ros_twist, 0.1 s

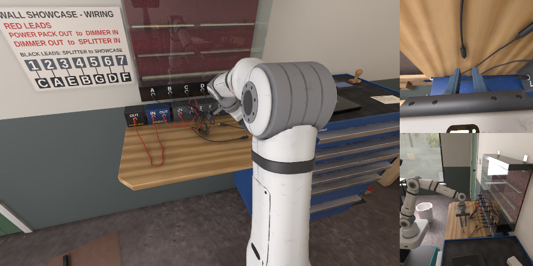R 601 -115 69, 13 -56 -82, 97 22 0, 23. Base. Camera 11 140 480, 80 -9 -59, -11 -99 0

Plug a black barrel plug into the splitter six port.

twist: {linear: {x: 0.000, y: -0.007, z: -0.022}, angular: {x: -0.01, y: 0.01, z: -0.11}}
gripper: {position: 0.023}
cmd_vel: {linear: {x: 0.000, y: 0.000}, angular: {z: 0.00}}
